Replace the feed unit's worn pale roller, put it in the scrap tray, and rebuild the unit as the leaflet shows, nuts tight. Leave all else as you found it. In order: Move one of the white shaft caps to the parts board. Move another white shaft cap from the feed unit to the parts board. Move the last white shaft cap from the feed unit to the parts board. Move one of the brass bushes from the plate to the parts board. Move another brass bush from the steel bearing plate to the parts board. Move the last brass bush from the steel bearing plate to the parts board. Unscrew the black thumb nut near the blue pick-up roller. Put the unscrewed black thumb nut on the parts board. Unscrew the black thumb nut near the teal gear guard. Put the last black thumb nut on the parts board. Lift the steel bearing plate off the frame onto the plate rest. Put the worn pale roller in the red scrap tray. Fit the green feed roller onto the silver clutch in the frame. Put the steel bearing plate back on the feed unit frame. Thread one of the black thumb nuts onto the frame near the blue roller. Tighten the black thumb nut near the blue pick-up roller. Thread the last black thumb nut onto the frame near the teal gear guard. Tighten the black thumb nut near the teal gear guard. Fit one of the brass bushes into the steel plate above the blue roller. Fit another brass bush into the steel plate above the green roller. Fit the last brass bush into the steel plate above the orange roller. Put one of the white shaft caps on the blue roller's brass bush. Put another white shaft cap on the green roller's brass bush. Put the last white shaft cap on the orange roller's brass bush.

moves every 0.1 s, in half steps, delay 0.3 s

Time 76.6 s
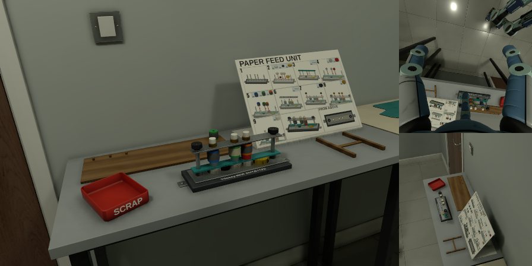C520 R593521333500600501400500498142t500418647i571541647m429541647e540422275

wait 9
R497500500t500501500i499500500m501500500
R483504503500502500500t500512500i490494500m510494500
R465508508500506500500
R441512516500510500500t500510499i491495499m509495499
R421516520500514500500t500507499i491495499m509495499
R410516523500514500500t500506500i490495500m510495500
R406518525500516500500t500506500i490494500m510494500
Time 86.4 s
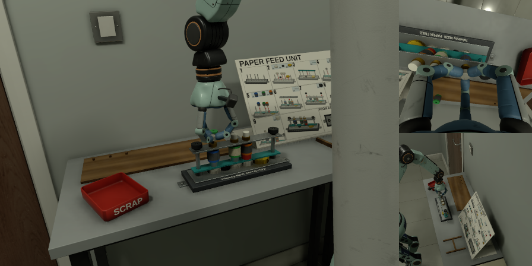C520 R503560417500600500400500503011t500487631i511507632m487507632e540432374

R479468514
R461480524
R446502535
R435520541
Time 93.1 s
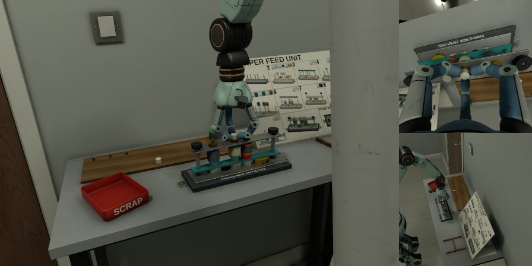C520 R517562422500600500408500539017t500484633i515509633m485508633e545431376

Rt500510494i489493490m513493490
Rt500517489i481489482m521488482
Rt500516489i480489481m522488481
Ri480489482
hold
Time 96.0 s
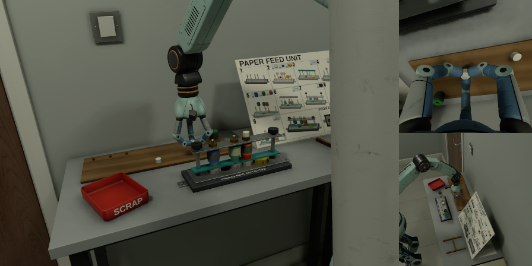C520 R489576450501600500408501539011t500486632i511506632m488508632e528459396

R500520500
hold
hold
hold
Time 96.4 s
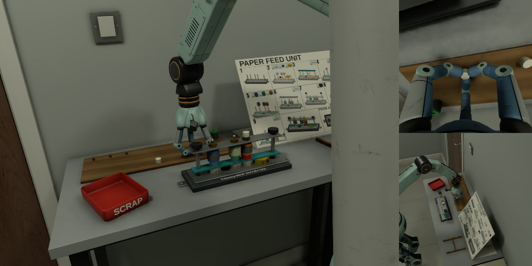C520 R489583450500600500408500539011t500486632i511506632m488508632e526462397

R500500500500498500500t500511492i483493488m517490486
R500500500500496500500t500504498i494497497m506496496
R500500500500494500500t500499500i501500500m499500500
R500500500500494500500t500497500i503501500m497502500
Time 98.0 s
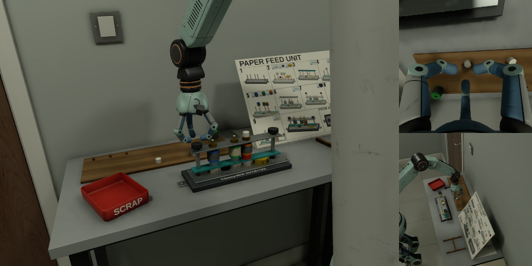C520 R491570448500600501403500525031t500476632i520512632m480512633e530454393

R573458448497484500500
R572458449499484499500
R568462451499484499500
R561468455499484499500
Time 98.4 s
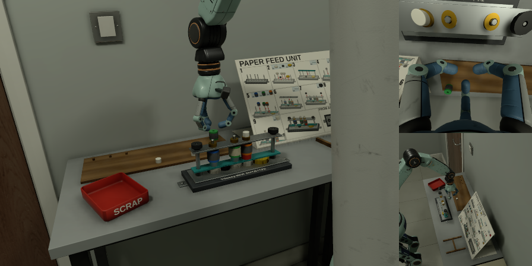C520 R506559438499600500401499513031t500476632i520512632m480512633e539440385

R552488461499484499500
R543510469499484499500
R525530482499488499500
R510542493
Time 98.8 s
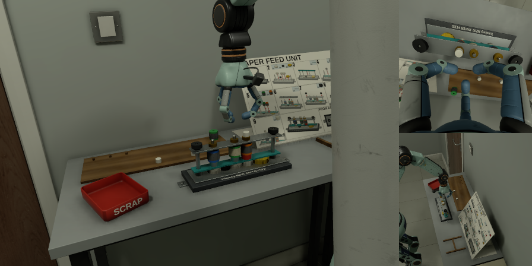C520 R520551428499600500400499500031t500476632i520512632m480512633e549429374

R503544500500498500500
R500534500
R500518500
R500506500
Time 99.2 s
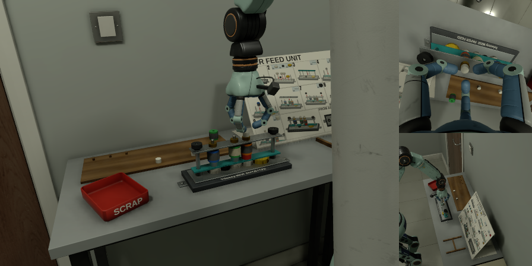C520 R525558425500600500400500493031t500476632i520512632m480512633e550429374

hold
hold
Rt500505500i496498500m504497500
R500500503
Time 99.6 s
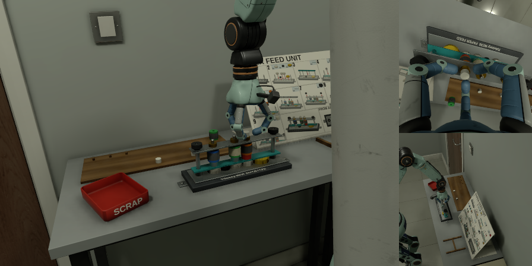C520 R525562425500600500400500493031t500476632i520512632m480512633e549431377

Rt500505500i496498500m504497500
Rt500503500i496498500m504497500
Rt500503500i496498500m504498500
Rt500503500i496498500m505498500
Rt500504500i496497500m505498500
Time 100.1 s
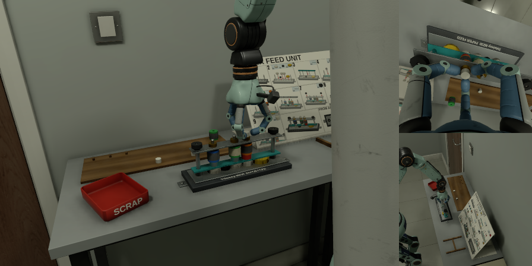C520 R525562425500600500400500493022t500481632i517510632m484509633e549431377

Rt500504500i496497500m501500500
Rt500502498i495497497m506497496
Rt500510492i485491487m516491486
R500496500t500515488i479488480m522487479
R500492500t500515489i479488480m522487480
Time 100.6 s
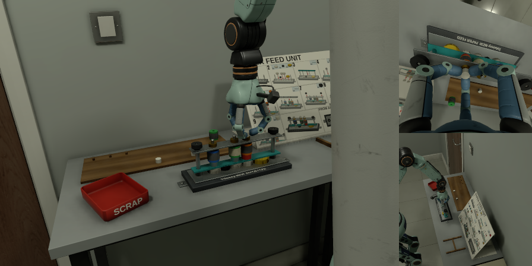C520 R525562425500600500400500493013t500485633i513507633m487507633e549431377

R500488500t500517487i477487477m523486477
R500490500t500516488i477488478m523487478
R500490500t500514490i480489482m520488482
R500486500
R499476501
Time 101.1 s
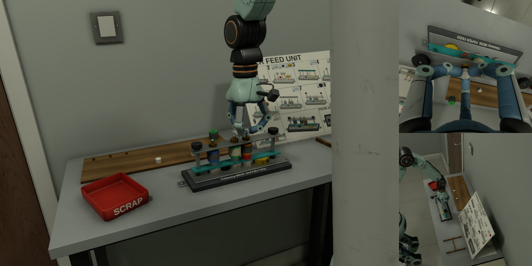C520 R525561425500600500400500493011t500486631i512507632m489507632e549430377

R497468506
R485472519
R472484536
R461506551
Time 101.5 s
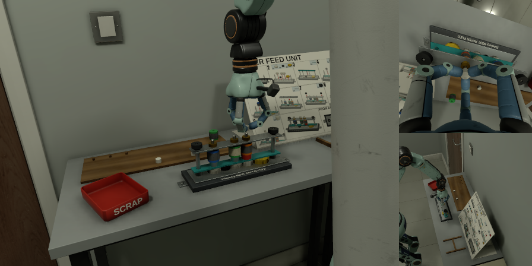C520 R525557425500600500400500493011t500486631i512507632m489507632e550429374

R454528561
R450538568
R447542571t500515489i478488479m522487480
R447546568t500517486i476487475m524486476
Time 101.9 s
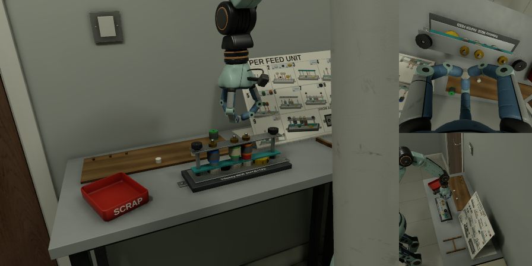C520 R519554432500600500400500493011t500486631i512507632m489507632e548431377

R454550561t500519485i474486472m526485473
R465560547
R477568531
R488558516
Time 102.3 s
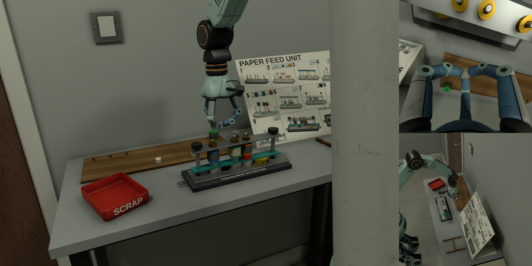C520 R508563447500600499400500493011t500486631i512507632m489507632e540444390

R496544504
R500534500t500518486i475486474m525485475
R501530499t500514490i478489480m521487481
R501528499t500513491i480489482m520488483
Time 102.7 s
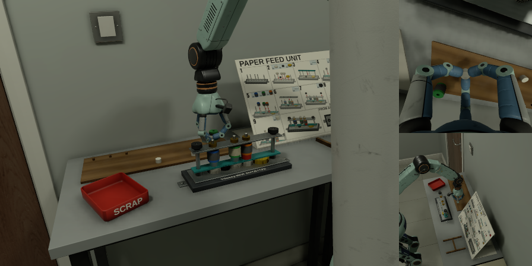C520 R502576454500600499400500493011t500486631i512507632m489507632e534456398

R500522500
R500514500
hold
hold
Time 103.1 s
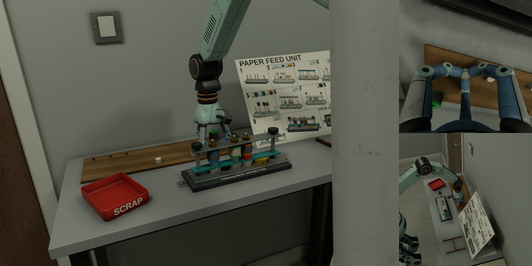C520 R502583454500600500400500493011t500486631i512507632m489507632e533460400

R500500500500498500500t500511493i483491486m517490487
R500500500499496499500t500504498i493497496m506496496
R500500500499494499500t500499500i501500500m499500500
R500500500500494500500t500497500i503502500m497502500
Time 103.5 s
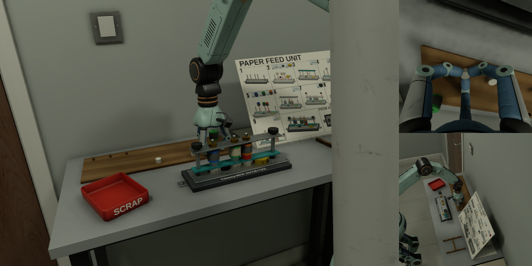C520 R502584454500600500400500493011t500486631i512507632m489507632e533461400

R500500500501496501500t500495500i504502500m496503500
R500498500500496500500t500491501i508505500m492505500
R500496500500494500500t500493500
R500492500500494500500t500497500i504503500m496503500
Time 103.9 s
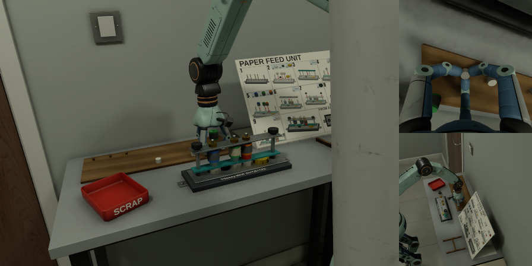C520 R502584454500600499401500489015t500484632i513508632m487507633e533461401

R500478500i501501500
R499458499
R500434489500504500500
R500418473500508500500
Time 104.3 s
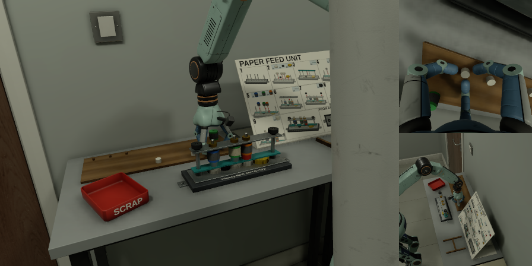C520 R502583454500600500401500485031t500476632i520512632m480512632e533461400

R499422448500510500500
R499434425499510499500
R500444412499510499500
R499448409499510499500
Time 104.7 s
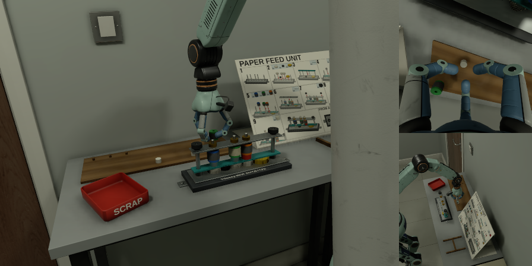C520 R502570451500600500401500488031t500477632i520512632m480512632e536451394

R500452412500508500500
R501460419499508499500
R502484433497508500500
R498512449497508500500
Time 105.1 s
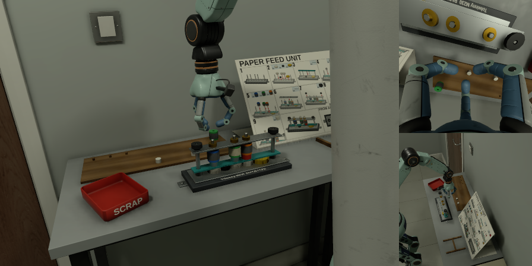C520 R502557433500600500400500496031t500477632i520512632m480512632e539436380

R499540472499506499500
R500556489
R500554497
R500540500
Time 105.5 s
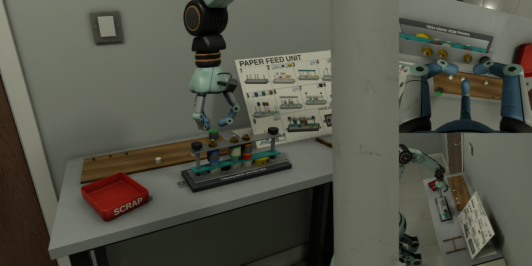C520 R503554418500600500400500503031t500477632i520512632m480512632e541430372

R500522500
hold
Rt500500501
Rm499500501
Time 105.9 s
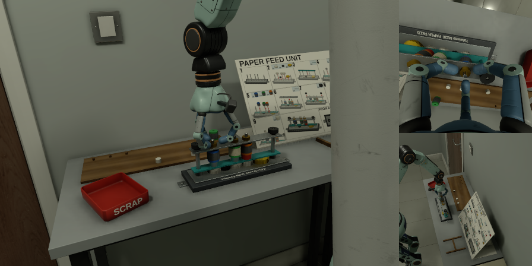C520 R503564417501600500400501503031t500477632i520512632m480512632e538434376

Rt500505501i497498501m503498501
Rt500505500
R501502501i496498500m504497500
Rt500504500i496497500m504497500
Ri496497500m504497500
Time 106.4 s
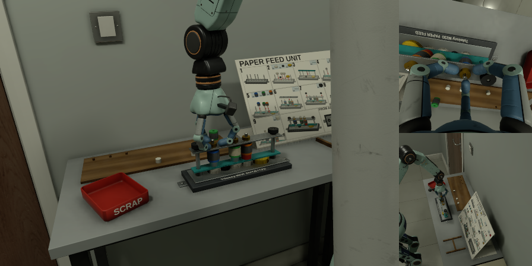C520 R503564417501600500400501503027t500479633i519511632m481511632e538434376

Rt500503500m504498500
Rt500499500i500499500m501500500
Rt500501498i497498498m503499498
Rt500503497i494497496m505497496
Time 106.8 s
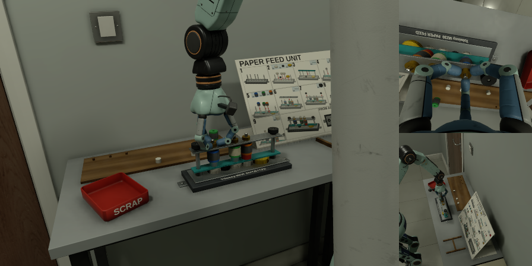C520 R503564417500600500400500503018t500483633i515509632m485508633e538434376

Rt500505497i493496496m506496496
R500498500
R500482500m506497497
R499464501i495497497
R499450501
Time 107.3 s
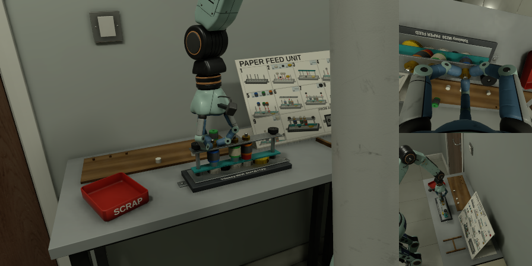C520 R503565417501600500400501503016t500483632i514508631m486507631e538434376

R496444507
R485456522
R473476538
R461504554
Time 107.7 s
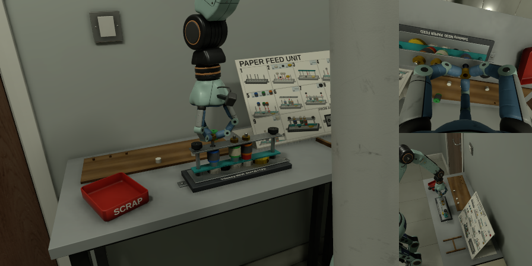C520 R503556418500600500400500503016t500484632i514508632m486507632e541430372

R454524564
R447534571
R443536576
R444538579
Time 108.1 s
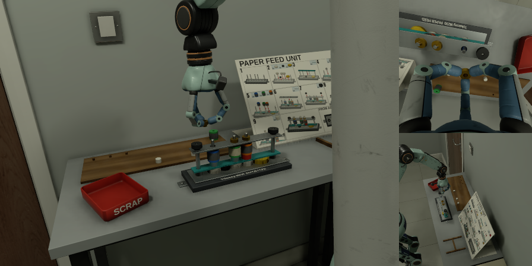C520 R497552425501600500400501503016t500484632i514508632m486507632e539433375

R445538577
R445536574
R449536570
R458546557
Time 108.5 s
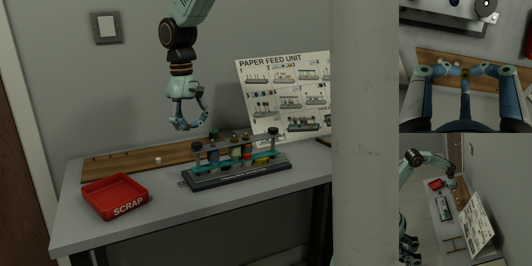C520 R485560441501600499400501503016t500484632i514508632m486507632e529447387

R469554542
R483552525
R495544509i495496496
R499536501
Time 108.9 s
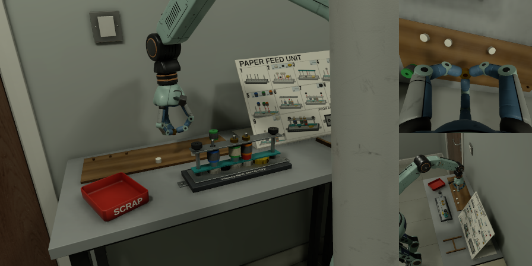C520 R474568455501600499400501503016t500484632i514508632m486507632e521465396

R500532500
R500528500
R500524500
R500516500
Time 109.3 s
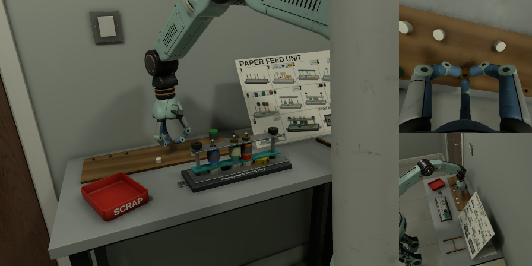C520 R471578458501600500400501503016t500484632i514508631m486507632e519474399

hold
hold
hold
Rt500502499i497498498m503498498
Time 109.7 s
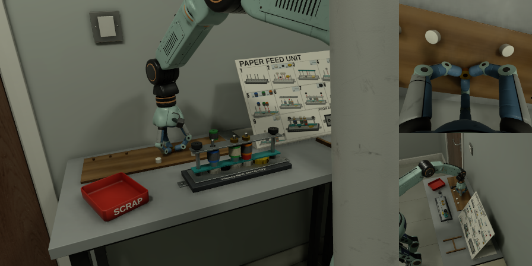C520 R471583458500600500400501503016t500484632i514508631m487507632e518477400

R500500500500496500500t500500501i499500500m501500500
R500500500500494500500t500498500i502501500m498501500
R500500500500494500500t500496500i504502500m496502500
R500498500500496500500t500494500i505503500m494504500
R500492500500496500500
R500478500i503502501
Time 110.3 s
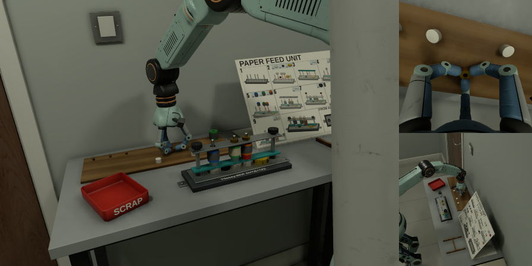C520 R471583458500600500400500501018t500483632i515508632m486508632e518477400

R503462497500500500500
R512446490500508500500
R523436481500512500500
R540444466500514500500
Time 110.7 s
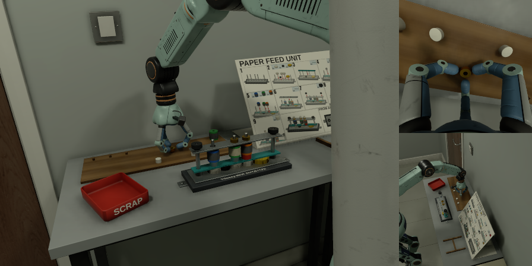C520 R471581458500600500400500498029t500477632i520511632m480511632e519476399

R555456453500514500500
R567460445499516499500
R573460439497516500500
R574462438497516500500
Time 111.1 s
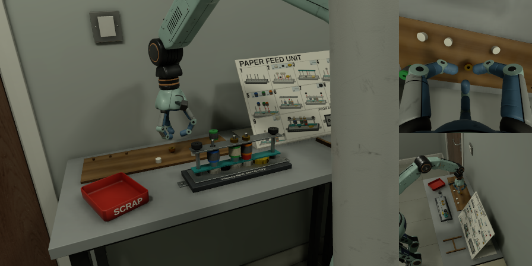C520 R477569454500600501400500505031t500477632i520512632m480512632e523462395

R576462439499516499500
R576462439499516499500
R574462438499516499500
R569466444499516499500
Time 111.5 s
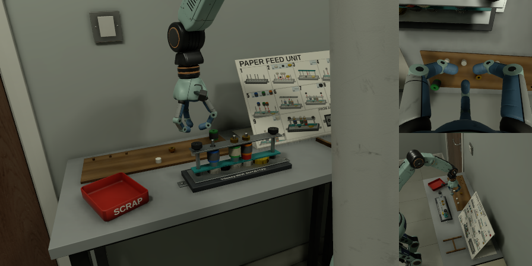C520 R492560442499600500402499517031t500477632i520512632m480512632e533444387

R560474450499514499500
R548498460499514499500
R536524470499514499500
R521544484499510499500
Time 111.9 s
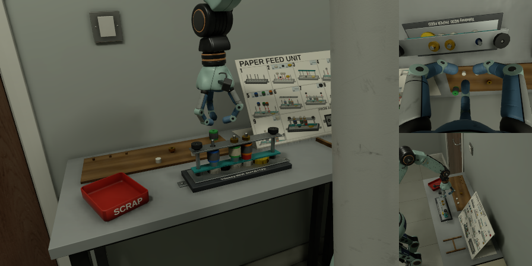C520 R508553429499600501404499529031t500477632i520512632m480512632e544431375

R507554495499506499500
R500550500
R499538501
R500520500
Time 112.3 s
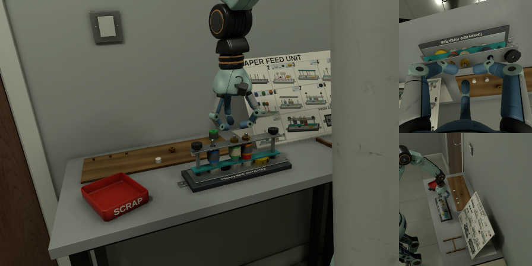C520 R517556422500600500407500538031t500477632i520512632m480512632e547429373

hold
Rm500500501
hold
Rt500505501i496498501m504498501
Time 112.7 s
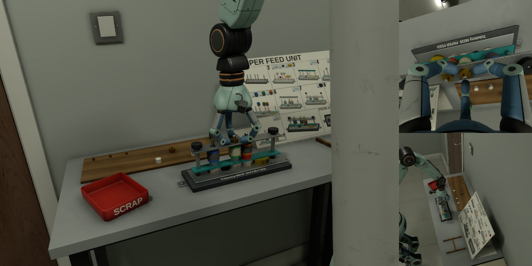C520 R517565422500600500408500539030t500477632i520511632m480512632e544433378

Rt500505500
Ri496498500m504498500
Rt500504500i496497500m504497500
Ri496497500m504497500
Rt500503500i496498500m504498500
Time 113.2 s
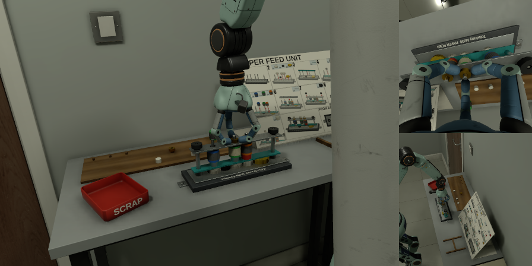C520 R517564422500600500408500539023t500481633i517510633m483510633e544433378

Rt500499499i499500499m501500499
Rt500501498i497498497m503498497
Rt500504497i494497496m506497496
Rt500505497i494496496m507496496
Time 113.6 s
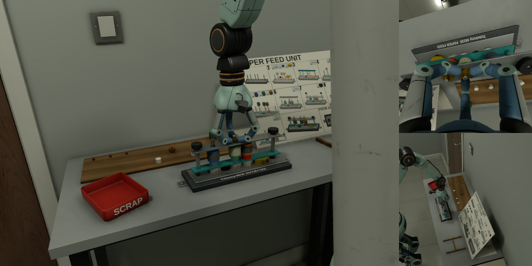C520 R517564422500600500408500539017t500483633i514508633m486508633e544433378

R501498501
R501482501t500504498m506497497
R499462501
R496446502500504500500
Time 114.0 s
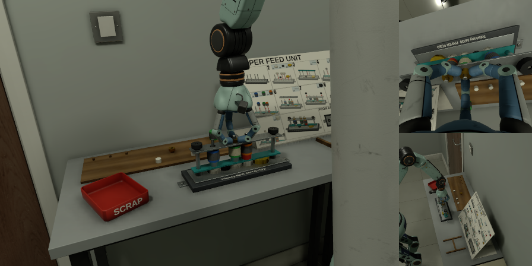C520 R517565422500600500408500539016t500483632i514507631m487508631e544433378

R492442506500512500500
R474458517500520500500
R453484527500526500500
R434510539500528500500
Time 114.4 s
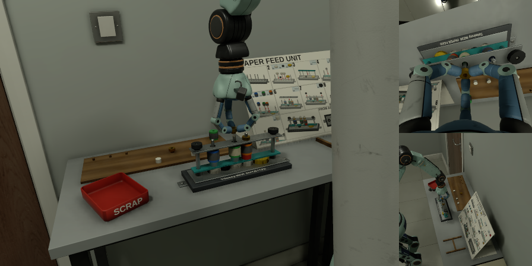C520 R516556423500600500409500541016t500483632i514507631m487508632e546430374

R421528547500530500500
R416536550500530500500
R414536551501530501500m505496496
R413538550501532501500
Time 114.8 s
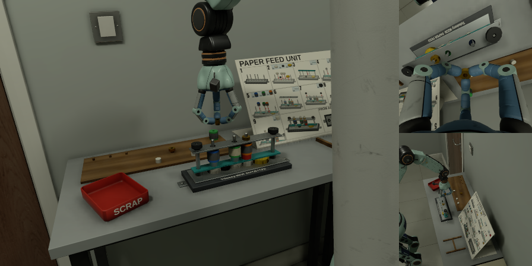C520 R502555431501600500421501561016t500483632i514507631m487508632e540435378

R417542548501532501500
R432554541501530501500
R449566532501530501500
R470562518501524501500
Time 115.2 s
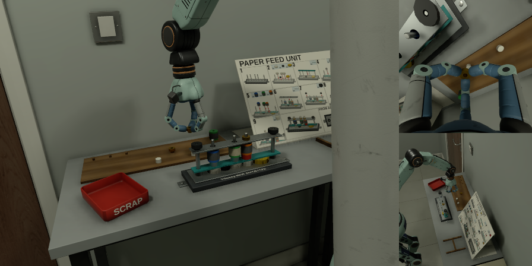C520 R486562440501600499435501576016t500483632i514507631m487507631e531445386

R488554508503516503500
R497542500
R500534500501502501500
R500530500
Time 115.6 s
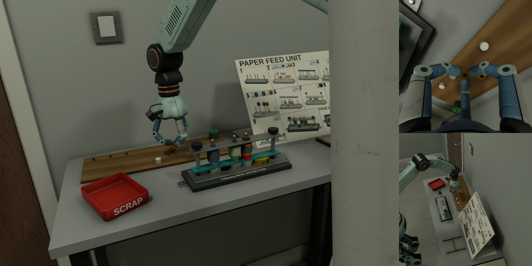C520 R476574445501600499451501587016t500483632i514507631m487507631e522460393

R500528500
R500516500
hold
hold
